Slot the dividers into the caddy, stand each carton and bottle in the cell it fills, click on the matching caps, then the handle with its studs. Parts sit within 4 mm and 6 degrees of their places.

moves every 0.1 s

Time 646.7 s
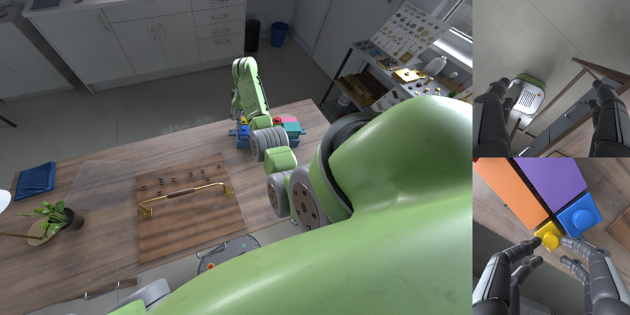C560 R506670403496600503444500417026t518479646i518521646m482521647r482479647e525617326 L366670167500600500417500555126t518574647i518426647m482426647r482574647e430626207 E470560

Rt500504500i500495500m500495500r500505500
Rt500499500i500499500m500495500r500505500
Rt500503499i500495499m500496499r500504499
Rt500511496i500487495m500489495r500512495
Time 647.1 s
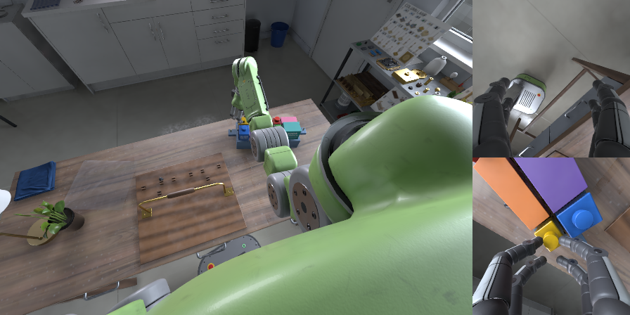C560 R506670403496600503444500417022t518481646i518519647m482515646r482485646e525617326 L366670167500600500417500555126t518574647i518426647m482426647r482574647e430626207 E470560

Rt500516494i500479492m500482492r500518492
Rt500517493i500477490m500483492r500518491
R501498499i500476490r500511495
R501497500t500516494
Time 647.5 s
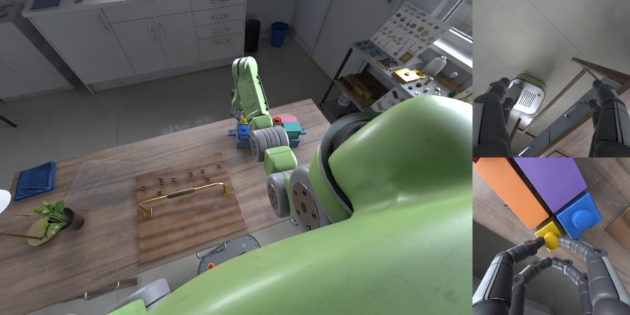C560 R506670403496600503444500417019t518483646i518518646m482506642r482495642e525617326 L366670167500600500417500555126t518574647i518426647m482426647r482574647e430626207 E470560

R501495500
R501494499
R501495499
R500497499
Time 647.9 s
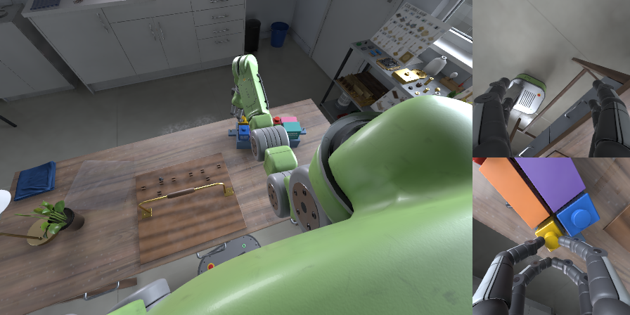C560 R506668403496600503444500417019t518483646i518518646m482506642r482495642e525616326 L366670167500600500417500555126t518574647i518426647m482426647r482574647e430626207 E470560

hold
R501499499
hold
R501500499t500515494i500478491m500491496r500509496
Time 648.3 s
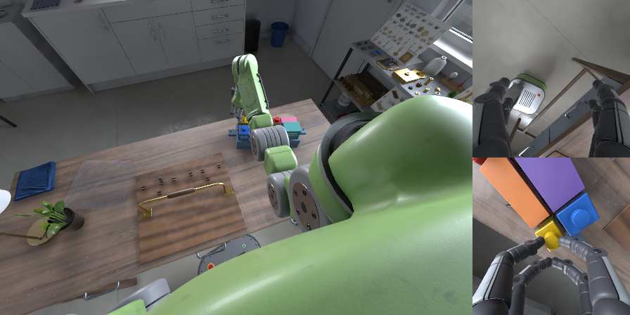C560 R506668403496600503444500417019t518483646i518518646m482506642r482495642e525616326 L366670167500600500417500555126t518574647i518426647m482426647r482574647e430626207 E470560

R501502499t500514494i500480492m500493497r500507497
R501504499t500512495i500482493m500495498r500505498
R501504499t500512496i500483494m500496499r500504499
R501503500t500508497i500488496m500497499r500503499
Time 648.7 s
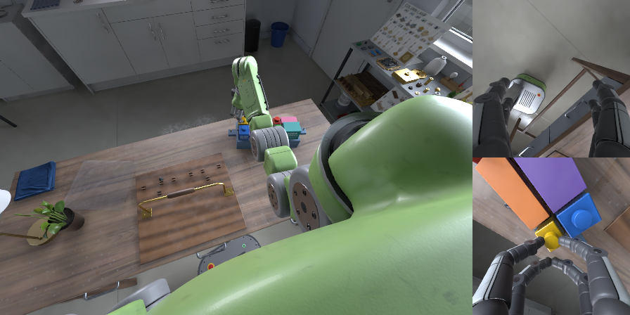C560 R506670403496600503444500417020t518483646i518519646m482507643r482494643e525617326 L366670167500600500417500555126t518574647i518426647m482426647r482574647e430626207 E470560

Rt500502499i500496499m500499499r500501499
R501500499t500500499i500501500m500500499r500500499
Rt500499500i500501500m500501500r500499500
Rt500499500i500502500m500502500r500498500
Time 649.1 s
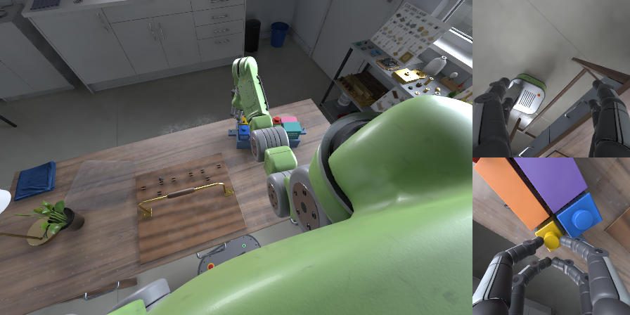C560 R506670403496600503444500417024t518481646i518521647m482508642r482493643e525617326 L366670167500600500417500555126t518574647i518426647m482426647r482574647e430626207 E470560

Rt500498500i500502500m500502500r500498500
Rt500494500i500506500m500509502r500490502
Rm500512503r500487503
Rt500497500m500512503r500488503
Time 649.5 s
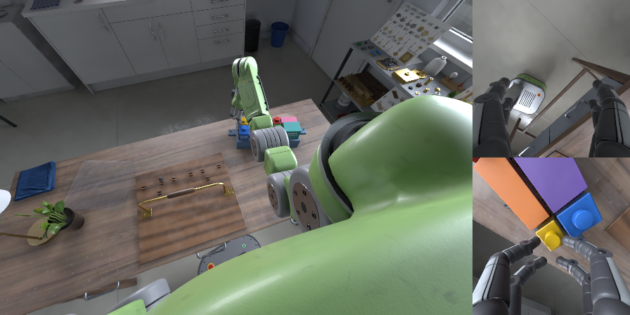C560 R506670403496600503444500417034t518476647i518526647m482517645r482483645e525617326 L366670167500600500417500555126t518574647i518426647m482426647r482574647e430626207 E470560

Ri500500499m500508502r500492502
Ri500498500m500505501r500495501
Rm500503501
Ri500499500
Rr500499500
Rm500501500
R500498500
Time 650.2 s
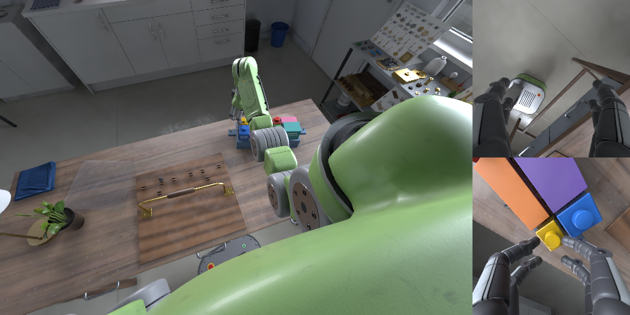C560 R506670403496600503444500417033t518476646i518524646m482524646r482476646e525617326 L366670167500600500417500555126t518574647i518426647m482426647r482574647e430626207 E470560

R500492499
R501486499
R501482499
R501483499
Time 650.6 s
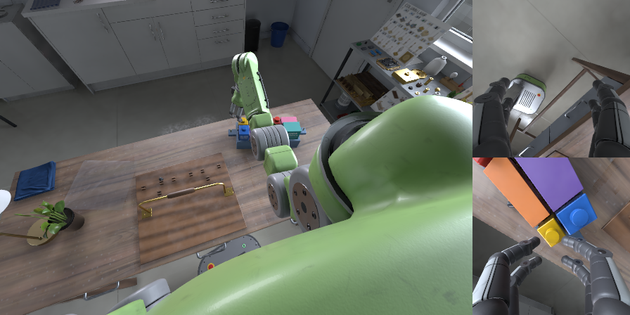C560 R506665403496600503444500417033t518476646i518524646m482525646r482476646e525615326 L366670167500600500417500555126t518574647i518426647m482426647r482574647e430626207 E470560

R501489499
hold
hold
R501500500
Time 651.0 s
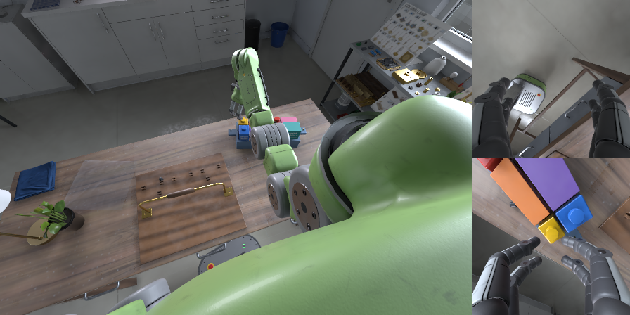C560 R506663403496600503444500417033t518476646i518524646m482525646r482476646e525614326 L366670167500600500417500555126t518574647i518426647m482426647r482574647e430626207 E470560

B501495500
B504484500
B508472501
B509469501
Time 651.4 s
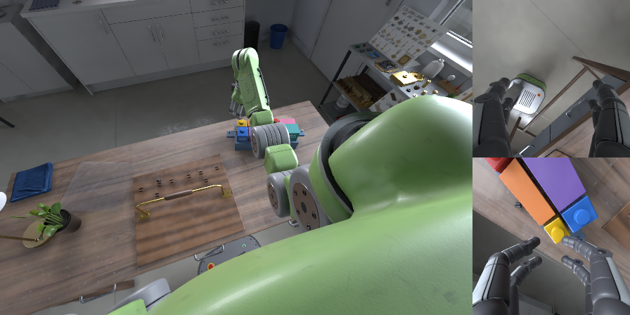C560 R507662404496600504444501417033t518476646i518524646m482525646r482476646e527614329 L367672169501600501417500555126t518574647i518426647m482426647r482574647e432626210 E470560

B506478500
hold
hold
hold
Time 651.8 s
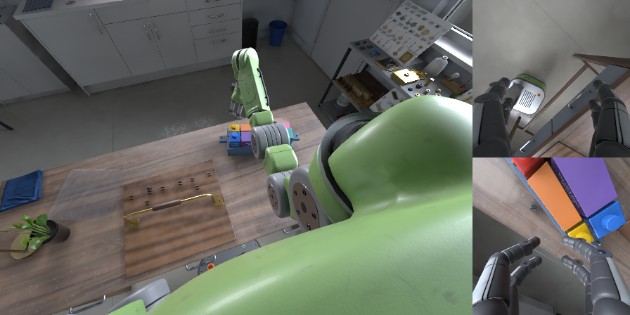C560 R505664401495600502444499417033t518476646i518524646m482525646r482476646e521614323 L365669166499600499417500555126t518574647i518426647m482426647r482574647e426626203 E470560

hold
hold
hold
hold
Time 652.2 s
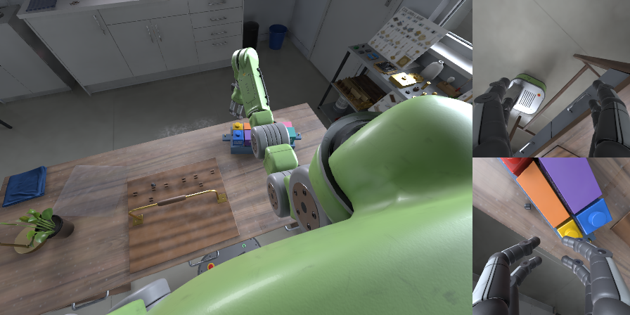C560 R507663403496600503444501417033t518476646i518524646m482525646r482476646e526614328 L367671168500600500417500555126t518574647i518426647m482426647r482574647e431626208 E470560

hold
hold
hold
R499499499500495500500t500504500i500496500m500495500r500504500
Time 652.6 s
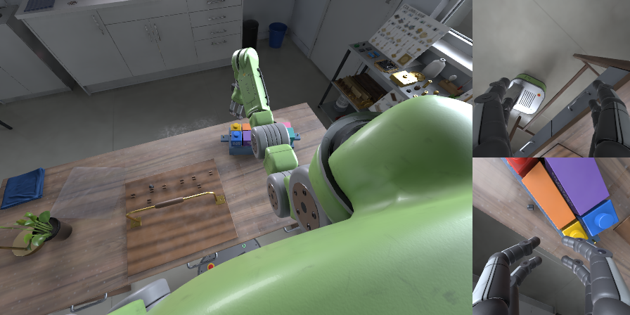C560 R506663402496600503444500417033t518476646i518524646m482525646r482476646e524614326 L366670167500600500417500555126t518574647i518426647m482426647r482574647e429626206 E470560

R502501503500490500500t500503499i500496499m500496499r500504499
R505504507500487500500t500501500i500499500m500499500r500501500
R506506509500484499500t500501500i500499500m500499500r500501500
R506507509500482499500t500504499i500494499m500494499r500505499
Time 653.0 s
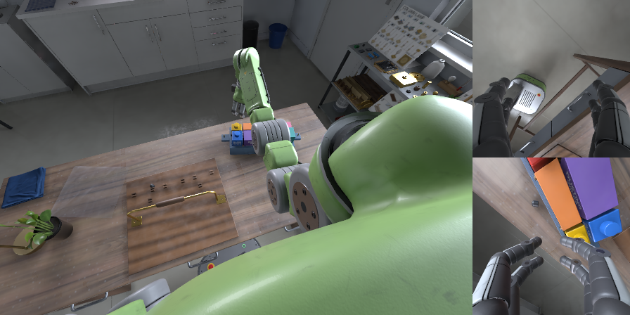C560 R507665405496600502460500408028t518478646i518522646m482522646r482478646e525612329 L366670168500600500417500555126t518574647i518426647m482426647r482574647e430626207 E470560

R505506508500482500500t500499500i500500501m500500501r500500501
R505506507500482500500t500503499i500495499m500495499r500504499 L501500499
R506505507501482499500t500500501i500501501m500501501r500499501
R507506507501482499500t500501500i500497499m500496499r500503499
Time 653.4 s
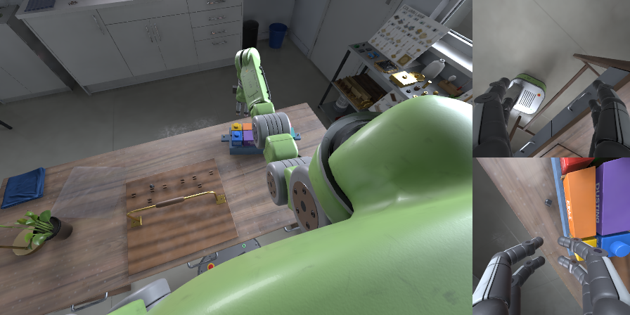C560 R509667409496600500483500401022t518481646i518518646m482518646r482481646e525609333 L366670167500600500417500555126t518574647i518426647m482426647r482574647e430626207 E470560

R507507507500482500500t500499501i500502501m500502501r500499501
R508508507500482500500
R508508506501482500500r500498501
R509508504501482499500i500501500
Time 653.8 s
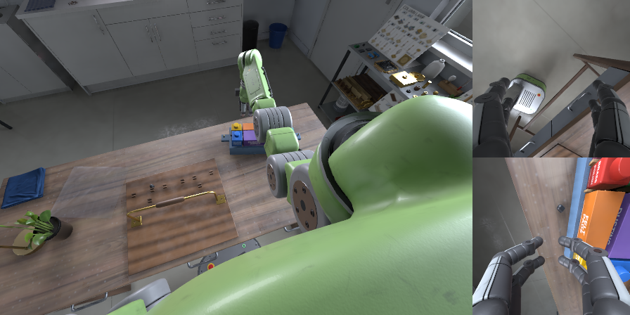C560 R512671412497600499514500401024t518480647i518519647m482519647r482481647e526607336 L366670167500600500417500555126t518574647i518426647m482426647r482574647e430626207 E470560

R509508504501483499500
R509508503500483500500
R510508502500482500500
R510508501501482499500
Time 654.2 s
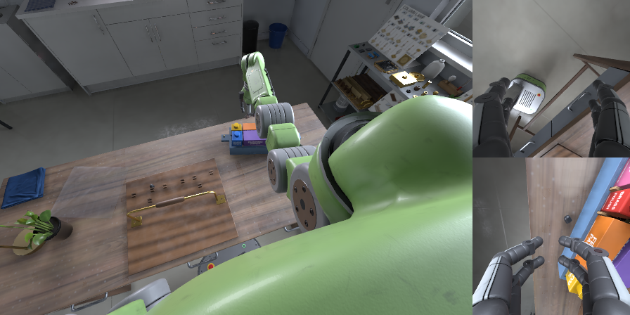C560 R516675414498600499540500408024t518480647i518520647m482520647r482480647e528605338 L366670167500600500417500555126t518574647i518426647m482426647r482574647e430626207 E470560

R511508500501482499500
R511508498501482500500
R511508498501482500500
R510507497501482499500
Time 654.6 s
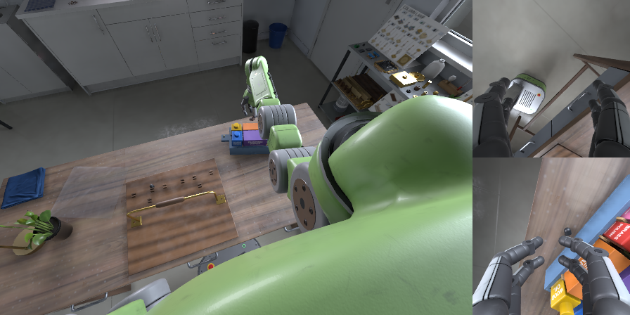C560 R521679414499600499563500423024t518480647i518520647m482520647r482480647e530607338 L366670167500600500417500555126t518574647i518426647m482426647r482574647e430626207 E470560

R509506496500482499500
R510507496500482500500
R510507496501482500500
R510506495501483500500
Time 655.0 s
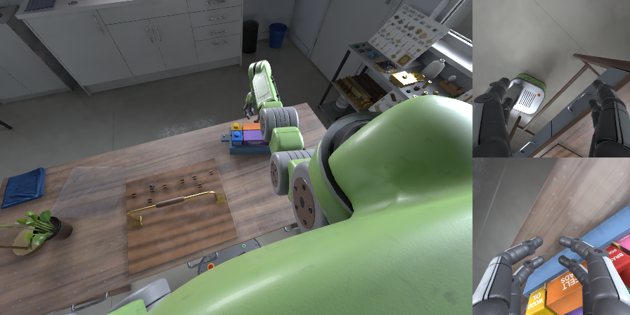C560 R525682412500600500582500443024t518480647i518520647m482520647r482480647e531608336 L366670167500600500417500555126t518574647i518426647m482426647r482574647e430626207 E470560

R509506494500483499500
R508506495500485499500
R506507495500487500500
R504506496501490500500
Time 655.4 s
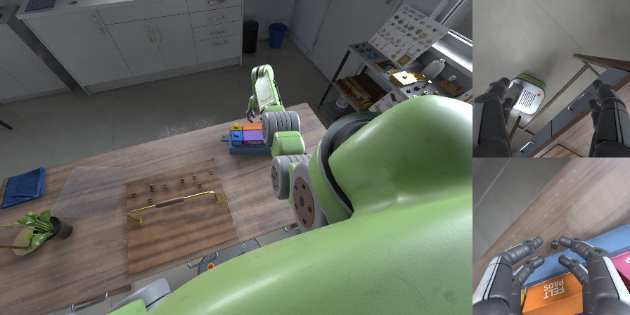C560 R528685411500600500593500463024t518480647i518520647m482520647r482480647e533610335 L366670168500600500417500555126t518574647i518426647m482426647r482574647e430626207 E470560

R504506497501492500500
R503504498500496500500
hold
hold
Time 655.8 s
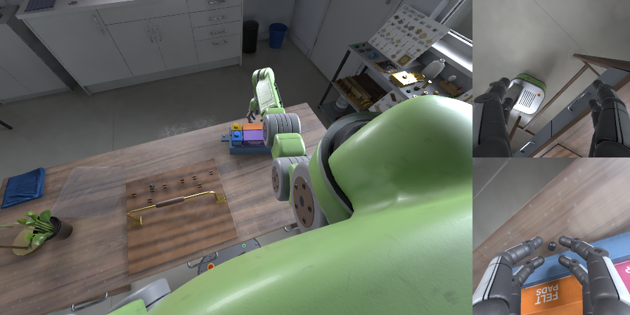C560 R529687410500600500595500470024t518480647i518520647m482520647r482480647e533611334 L366670168500600500417500555126t518574647i518426647m482426647r482574647e430626207 E470560

hold
hold
R502506501
R503512503
R502516502500501501500
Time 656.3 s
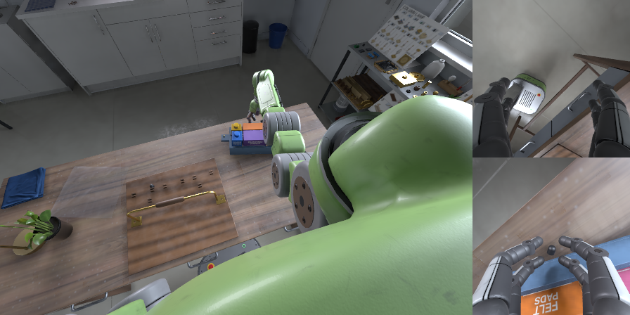C560 R529691411500600500595500469024t518480647i518520647m482520647r482480647e533611336 L366670168500600500417500555126t518574647i518426647m482426647r482574647e430626207 E470560

R502517501
R501516500
R501513499
R500507499
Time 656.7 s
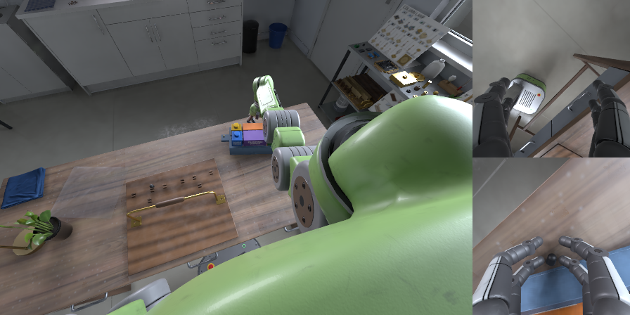C560 R530697411500600500595500469024t518480647i518520647m482520647r482480647e533611338 L366670167500600500417500555126t518574647i518426647m482426647r482574647e430626207 E470560

R500502499
hold
Rt500503500i500497500m500496500r500503500
Rt500505500i500495500m500495500r500505500
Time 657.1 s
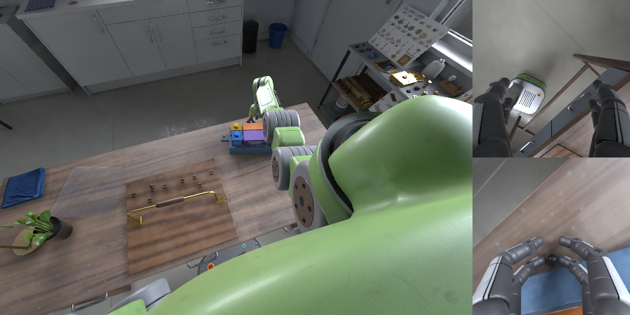C560 R529698411500600500595500469021t518482647i518519647m482518647r482481647e533611338 L366670167500600500417500555126t518574647i518426647m482426647r482574647e430626207 E470560

Rt500503500i500498500m500498500r500502500
Rt500507497i500490496m500489496r500510496
R501499499t500513495i500481492m500480492r500520492
R501497499t500514494i500479491m500477490r500523490
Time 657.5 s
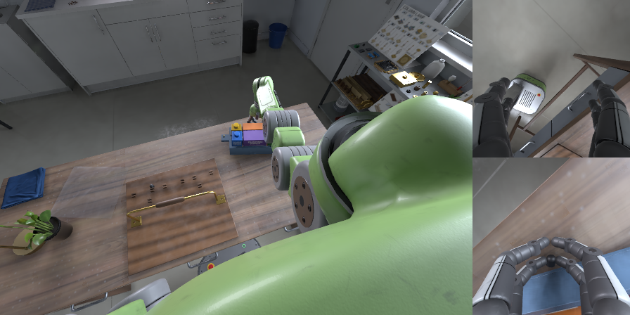C560 R529698411500600500595500469000t518492643i518505642m482513646r482486646e533611338 L366670167500600500417500555126t518574647i518426647m482426647r482574647e430626207 E470560

R501495499t500508497i500488495m500480491r500520492
R500493500t500493503i500510505m500502501r500499501
R500491501t500492503i500511505
Rt500494503i500509504m500502501r500499501
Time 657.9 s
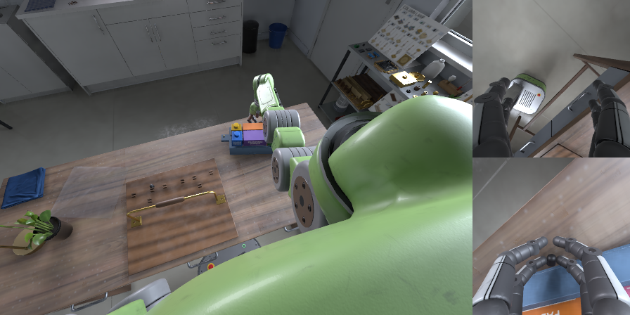C560 R529695412500600500595501469010t518486646i518512646m482515647r482485647e533611338 L366670167500600500417500555126t518574647i518426647m482426647r482574647e430626207 E470560

Rt500498501
hold
Rm500499500r500501500
R501497499m500499499
R501489499
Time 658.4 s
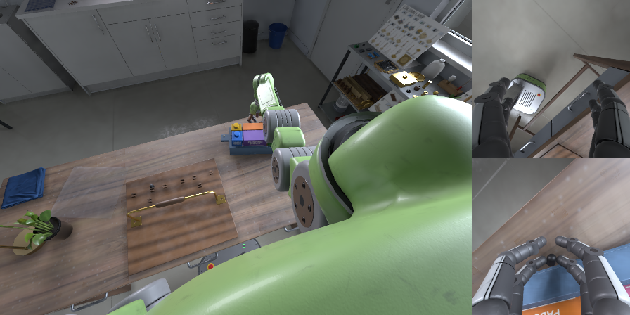C560 R529694412500600500595500469013t518486646i518514647m482515647r482484647e534611337 L366670167500600500417500555126t518574647i518426647m482426647r482574647e430626207 E470560

R500478499r500501499
R500465499m500499500
R500456499
R501455499r500502499
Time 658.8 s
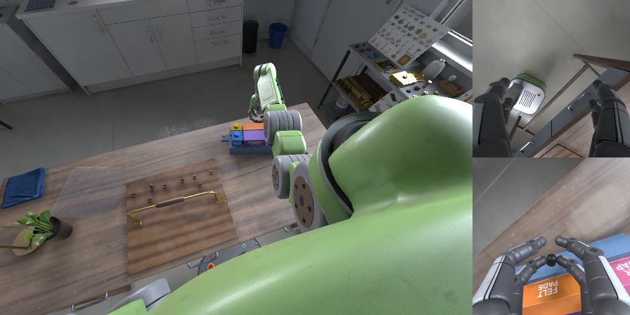C560 R529681412500600501595501469013t518486646i518514647m482516647r482485647e534608335 L366670167500600500417500555126t518574647i518426647m482426647r482574647e430626207 E470560

R501458499m500498500
R500465499e499479502 Le500501500
R500472499m500498499e499485503
R501485499m500498499
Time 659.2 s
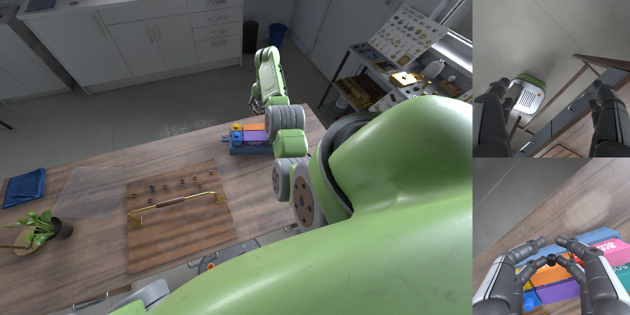C560 R529667412500600501595501469013t518486646i518514647m482515647r482485646e534603334 L366671167500600500417500555126t518574647i518426647m482426647r482574647e430627207 E470560

R501495499m500498499r500502500
hold
Rm500498499
hold
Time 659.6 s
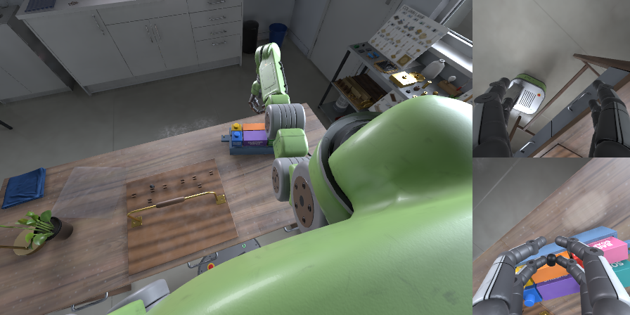C560 R529665412500600500595500469013t518486646i518514647m482515647r482485647e534602335 L366671167500600500417500555126t518574647i518426647m482426647r482574647e430627207 E470560

hold
hold
B499502500
B498504500
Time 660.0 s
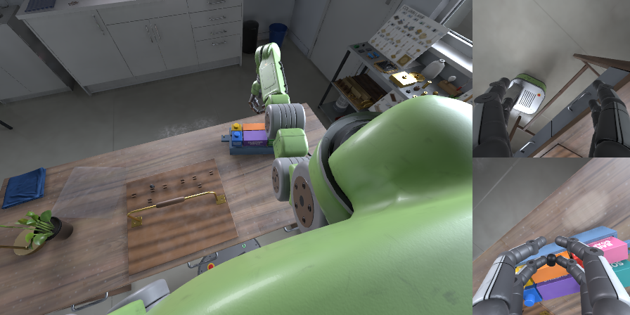C560 R529665412500600500595500469013t518486646i518514647m482515646r482485647e533602334 L366671167500600500417500555126t518574647i518426647m482426647r482574647e429627206 E470560

B498505499
Rm500497499 B498505499
Rr500503499 B497506500
Rm500497500 B497507500
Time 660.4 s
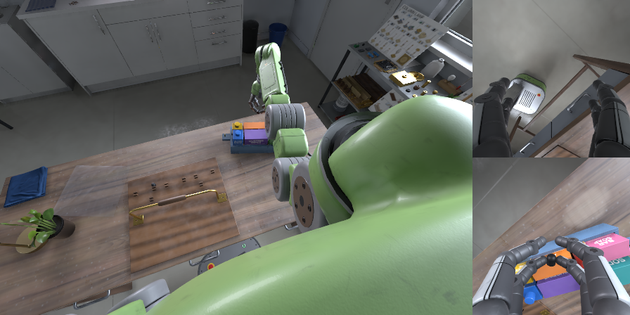C560 R529665412500600500595500469013t518486646i518514647m482515646r482485647e534602335 L366671167500600500417500555126t518574647i518426647m482426647r482574647e430627207 E470560

B497508500
B496508500
B496509500
B496509499
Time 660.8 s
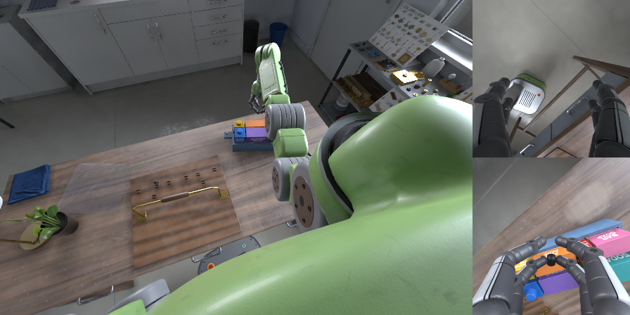C560 R529665412500600500595500469013t518486646i518514647m482514647r482485647e534602334 L366671167500600500417500555126t518574647i518426647m482426647r482574647e430627207 E470560

Rm500498499 B496509499
B495510500
Rm500498498 B495510500
B496509500
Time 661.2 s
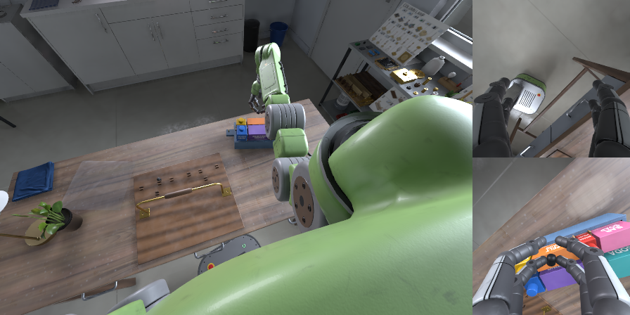C560 R529665412500600500595500469013t518486646i518514647m482515647r482485647e534602335 L366671167500600500417500555126t518574647i518426647m482426647r482574647e430627207 E470560

B496509499
B496509499
Rr500504499 B496509500
B496508500
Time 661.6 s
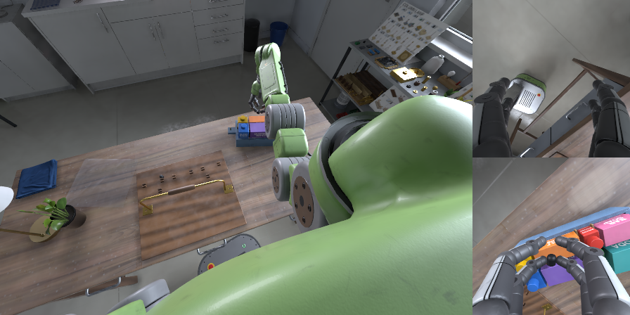C560 R529665412500600500595500469013t518486646i518514647m482515646r482485647e534602335 L366671168500600500417500555126t518574647i518426647m482426647r482574647e430627207 E470560

Rm500497500 B497507500
Rr500503499 B497507500
B497506500
B498504499
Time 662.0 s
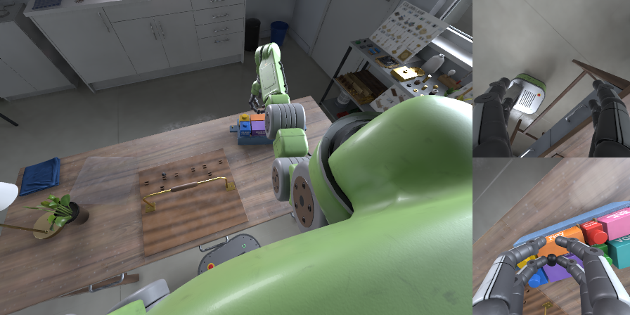C560 R529665412500600500595500469013t518486646i518514647m482515647r482486647e534602335 L366671168500600500417500555126t518574647i518426647m482426647r482574647e430627207 E470560

B499503500
B499503500
hold
Rm500496499r500502499
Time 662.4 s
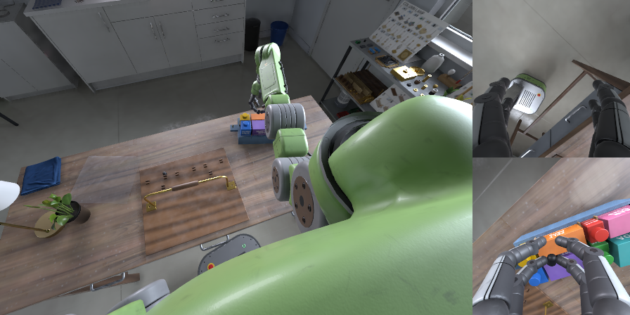C560 R529665412500600500595500469013t518486646i518514647m482515647r482486647e534602335 L366671168500600500417500555126t518574647i518426647m482426647r482574647e430627207 E470560

B499502500
B498504500
B497506500
B497507500
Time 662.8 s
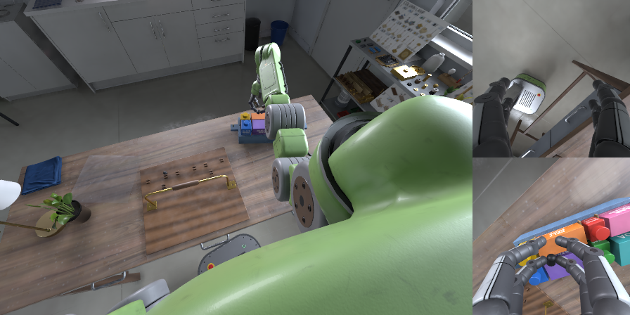C560 R529665412499600500595501469013t518486646i518514647m482514647r482485647e533602334 L366671167500600500417500555126t518574647i518426647m482426647r482574647e429627206 E470560

Rm500497498 B496508500
B496509499
B496508499
B497507500
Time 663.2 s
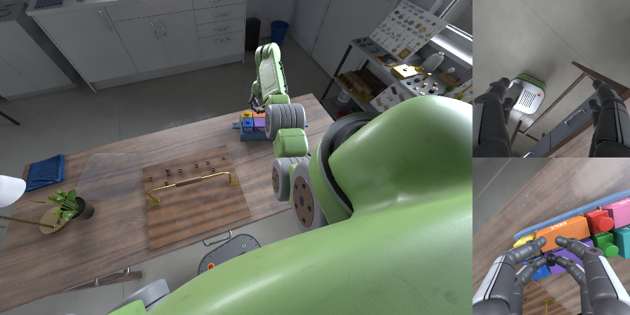C560 R529665412500600500595500469013t518486646i518514647m482514646r482485647e534602335 L366671168500600500417500555126t518574647i518426647m482426647r482574647e430627207 E470560

B498505500
L501499500 B499504500
Rm500497500
Rr500504499
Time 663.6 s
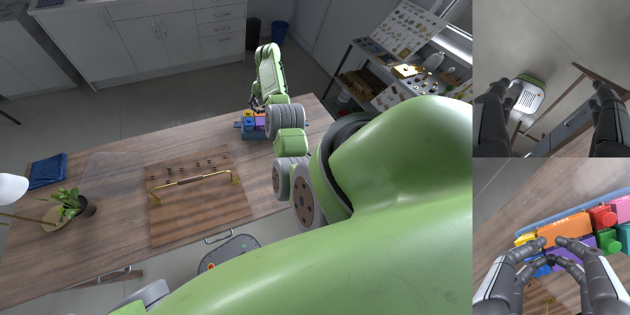C560 R529665412500600500595500469013t518486646i518514647m482514646r482485647e534602335 L366671168500600500417500555126t518574647i518426647m482426647r482574647e430627207 E470560

Rm500497500
hold
Rm500497499
hold
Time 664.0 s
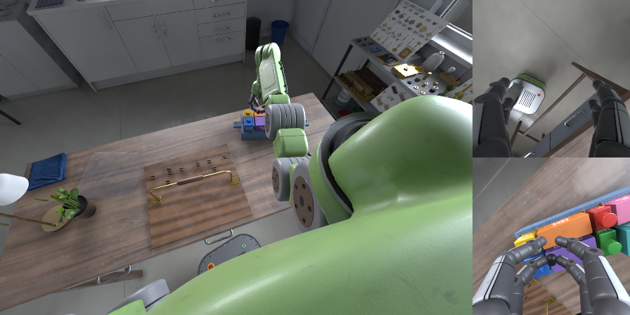C560 R529665412500600500595500469013t518486646i518514647m482515647r482486647e533602335 L366671167500600500417500555126t518574647i518426647m482426647r482574647e429627207 E470560

hold
R504498495500504497500r500503498
R508496490500507493500
R511495486501510489500m500497498
